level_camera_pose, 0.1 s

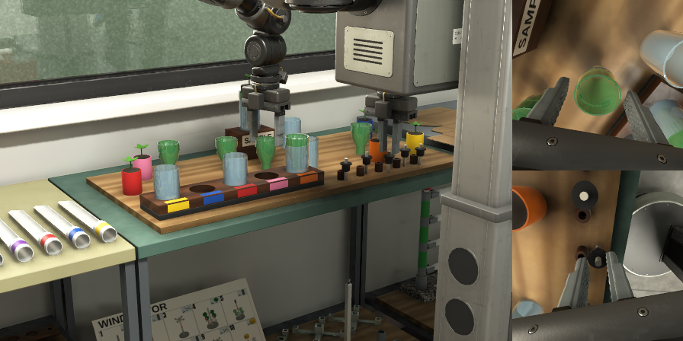R 302 442 1655, 0 100 0, 78 0 -63, 22. L 19 426 1688, 0 100 0, 75 0 -66, 67. Base. Camera 518, 0 29 96, 100 1 0
R575610664500600500578500437022 L505606672500600500575500434067 B500500500

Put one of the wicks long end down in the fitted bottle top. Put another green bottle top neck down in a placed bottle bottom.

R576611664500600500578500437007 L505607672500600500575500434048
